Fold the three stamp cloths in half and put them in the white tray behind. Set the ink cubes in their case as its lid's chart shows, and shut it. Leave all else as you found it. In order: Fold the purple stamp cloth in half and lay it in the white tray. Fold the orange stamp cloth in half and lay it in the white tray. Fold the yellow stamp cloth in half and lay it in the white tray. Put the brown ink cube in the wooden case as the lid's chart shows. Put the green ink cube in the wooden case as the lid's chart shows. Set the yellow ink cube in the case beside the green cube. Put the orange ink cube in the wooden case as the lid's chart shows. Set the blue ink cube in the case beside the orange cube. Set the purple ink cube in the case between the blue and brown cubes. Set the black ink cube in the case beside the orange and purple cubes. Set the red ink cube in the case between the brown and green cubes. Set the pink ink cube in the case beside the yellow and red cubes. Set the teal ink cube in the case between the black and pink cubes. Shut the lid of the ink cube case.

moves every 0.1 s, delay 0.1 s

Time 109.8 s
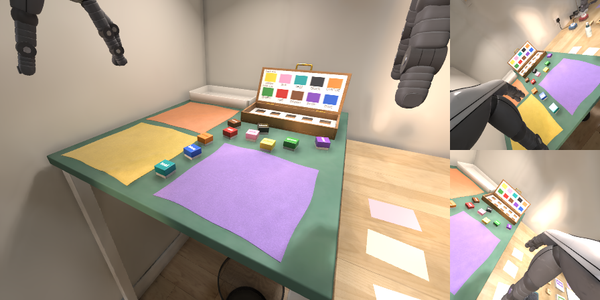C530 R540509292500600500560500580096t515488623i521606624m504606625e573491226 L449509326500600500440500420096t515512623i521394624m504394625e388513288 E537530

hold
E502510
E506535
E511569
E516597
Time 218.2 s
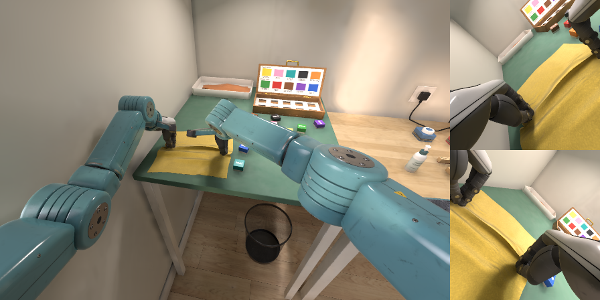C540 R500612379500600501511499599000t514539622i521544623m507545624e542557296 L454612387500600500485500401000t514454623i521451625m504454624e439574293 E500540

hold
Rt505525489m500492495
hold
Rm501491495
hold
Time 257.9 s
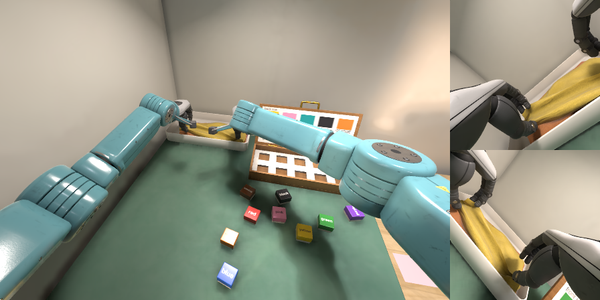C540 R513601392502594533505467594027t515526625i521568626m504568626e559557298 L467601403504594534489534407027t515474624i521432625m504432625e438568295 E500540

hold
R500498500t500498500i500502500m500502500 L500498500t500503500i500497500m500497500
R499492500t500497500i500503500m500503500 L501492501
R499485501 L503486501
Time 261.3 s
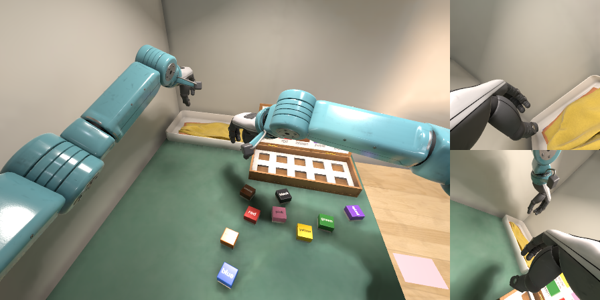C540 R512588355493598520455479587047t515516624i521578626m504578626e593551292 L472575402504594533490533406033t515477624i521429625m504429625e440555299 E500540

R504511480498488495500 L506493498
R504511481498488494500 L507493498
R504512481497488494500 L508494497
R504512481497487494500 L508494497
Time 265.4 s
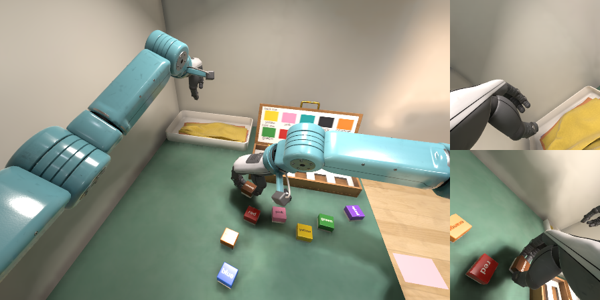C540 R517606334508599511419500559028t515525624i521568626m504568626e600553288 L480568399504594533490533406033t515477624i521429625m504429625e443553299 E500540

R509487503500496500500e507489497
R517489506500495500500
R526490510500493500500
R534490513500490500500
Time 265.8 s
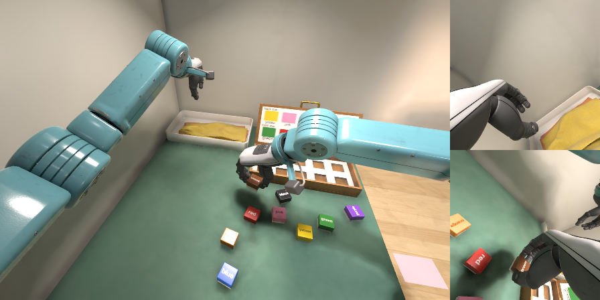C540 R521600335508599512416500554028t515525624i521568626m504568626e604549286 L480568399504594533490533406033t515477624i521429625m504429625e443553299 E500540

R539492515500489500500
R539495515500490500500
R537498514500490500500
R536501514500489500500
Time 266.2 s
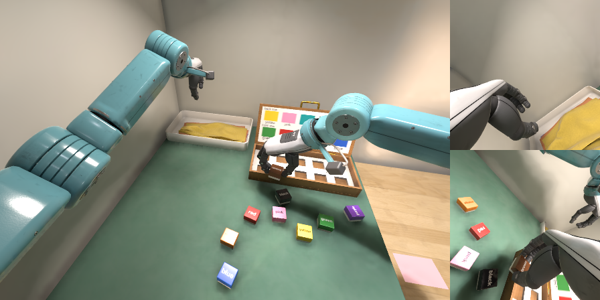C540 R536597341505599513409500541028t515525624i521568626m504568626e611548281 L480568399504594533490533406033t515477624i521429625m504429625e443553299 E500540

R535502515500489499500
R531503514500491499500t502507499
R525504511500492500500
R518504507500495500500
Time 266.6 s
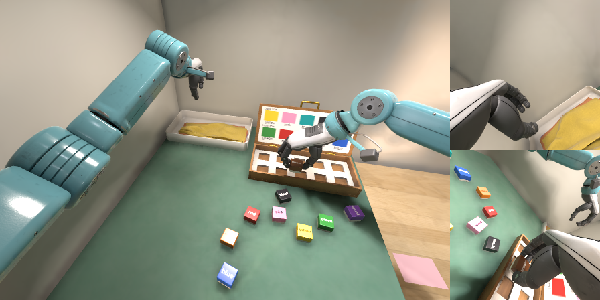C540 R551597347504599513404500527028t515524625i521568626m504568626e613550278 L480568399504594533490533406033t515477624i521429625m504429625e443553299 E500540

R511505503500497499500
R506506502e500499500
R504507501e500499500
R503508501500499500500
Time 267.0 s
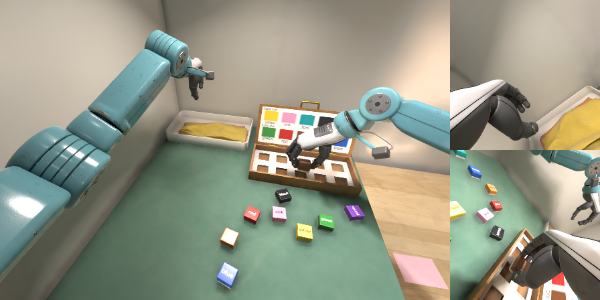C540 R557600349503599513402500522028t516524625i521568626m504567625e613551278 L480568399504594533490533406033t515477624i521429625m504429625e443553299 E500540

R502509500
R500506500
Rt500508498
hold
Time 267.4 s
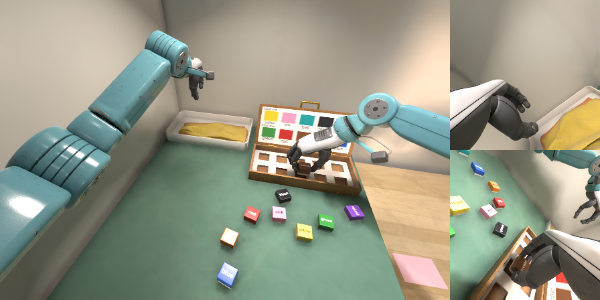C540 R557603349503599513402500521028t516524625i521568626m504567625e613552278 L480568399504594533490533406033t515477624i521429625m504429625e443553299 E500540

R500500500
hold
hold
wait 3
R499504500501499501500
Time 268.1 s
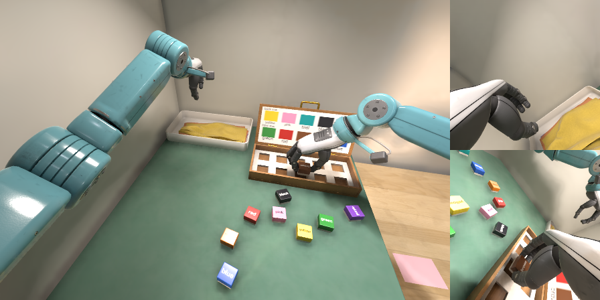C540 R557603349503599513402500521028t516525624i521568626m504567625e613552278 L480568399504594533490533406033t515477624i521429625m504429625e443553299 E500540

R499507500502498502500
R499508500
R500506500
R499506500
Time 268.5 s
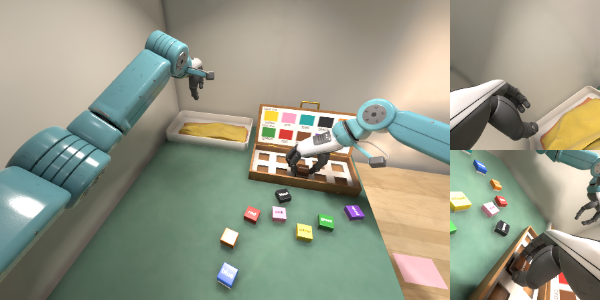C540 R557605349501599515402498519028t516525624i521568626m504567625e613554278 L480568399504594533490533406033t515477624i521429625m504429625e443553299 E500540

R500505500
R500504500
hold
R500501500
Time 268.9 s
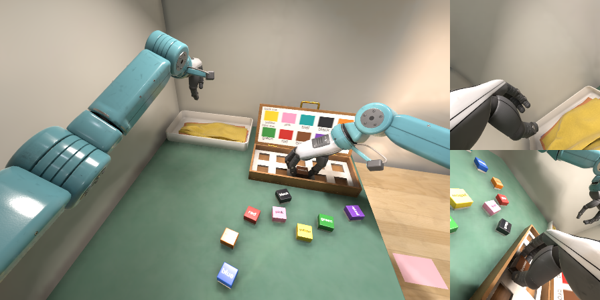C540 R557607349501599515402498519028t516525624i521568626m504567625e613555278 L480568399504594533490533406033t515477624i521429625m504429625e443553299 E500540

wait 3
Rt500504500i500497500m500499500
Rt499500500i500499500m500499500
Rt500499500i500501500m500501500
Rt500499500i500502500m500502500
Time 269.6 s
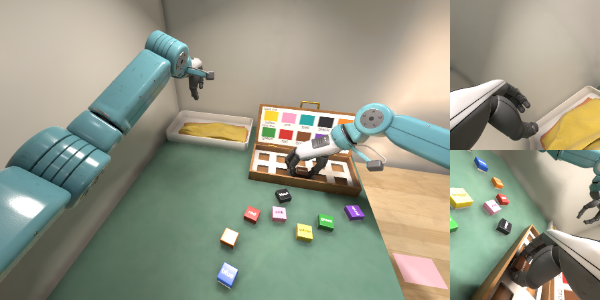C540 R557608349501599515402498519029t516524625i521568626m504568626e613555278 L480568399504594533490533406033t515477624i521429625m504429625e443553299 E500540

Rt500498500i500503500m500503500
Rt500497500i500503500m500503500
Ri500505500m500504500
Ri500503500
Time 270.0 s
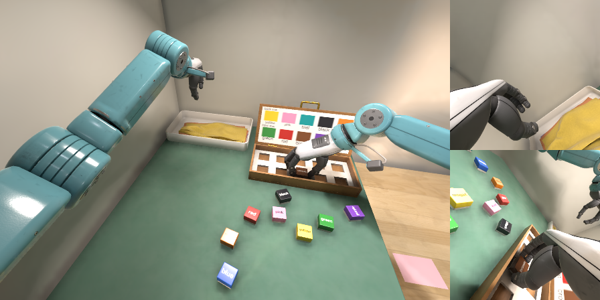C540 R557608349501599515402498519035t516521625i521571626m504571626e613555278 L480568399504594533490533406033t515477624i521429625m504429625e443553299 E500540

hold
hold
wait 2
R500496500
R500492500
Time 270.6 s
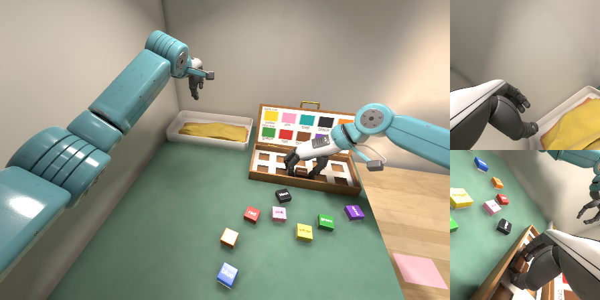C540 R557607349501599515402498519039t515520625i521574626m504574626e613555278 L480568399504594533490533406033t515477624i521429625m504429625e443553299 E500540

R500485498
R501481493500501500500t500499500i500501500m500501500
R502482482500502500500t500496500i500504500m500504500
R503485471500503499500
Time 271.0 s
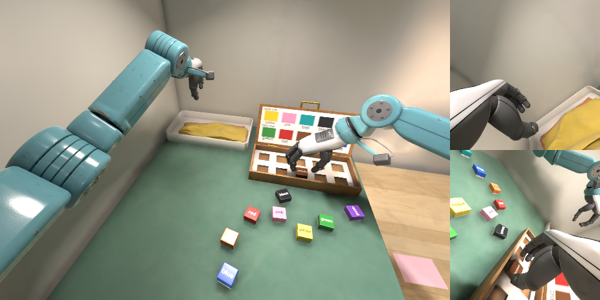C540 R557601347501599515402498520040t515520625i522574626m504574626e614553277 L480568399504594533490533406033t515477624i521429625m504429625e443553299 E500540

R503489465499503500500i500502499e522489476
R503494463499504500500
R504498463499504500500
R504502463499503500500
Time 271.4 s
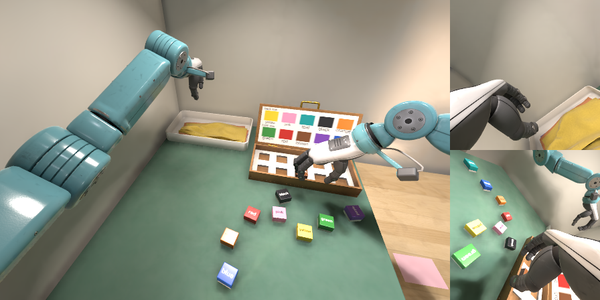C540 R558597332503599515403499525046t515516625i522577625m504577626e623548267 L480568399504594533490533406033t515477624i521429625m504429625e443553299 E500540

R504507463499503500500
R503511465499503500500
R503516468499503500500
R503520473499503500500
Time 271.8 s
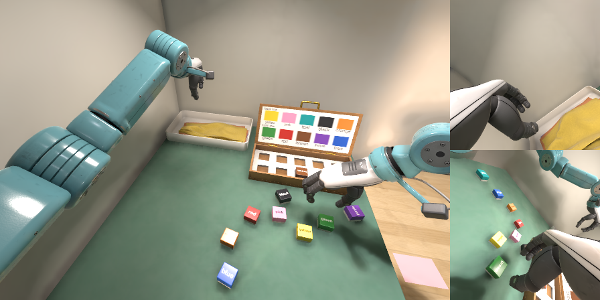C540 R560600317504599514405499530046t515516625i522577625m504577626e630548255 L480568399504594533490533406033t515477624i521429625m504429625e443553299 E500540

R502521484
R500519494
R500515499
R500509500
